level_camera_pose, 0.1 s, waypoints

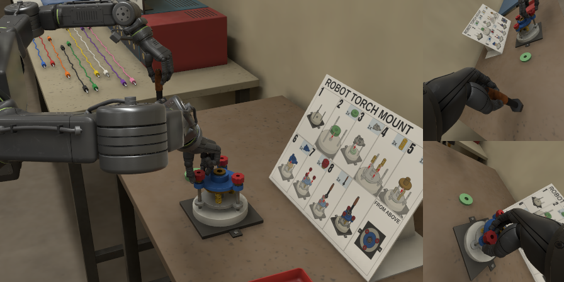R -40 594 996, 0 100 0, 58 0 81, 32, tips 13 17 105, 20 61 106, 6 60 105, -9 34 55, -18 32 50. L -160 526 1407, 0 100 0, -90 0 43, 15, tips 13 -24 105, 18 -53 106, 3 -50 105, -10 -45 102, -23 -46 92. Base. Camera 715, -1 46 89, 100 2 0
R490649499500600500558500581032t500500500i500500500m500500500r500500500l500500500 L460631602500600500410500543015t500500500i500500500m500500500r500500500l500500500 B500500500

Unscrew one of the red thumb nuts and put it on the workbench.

R490649499500600500557500582023t500504500i500494500m500495500r500500499l500500499 L460631602500600500410500543001t502485496i499514495m500501499
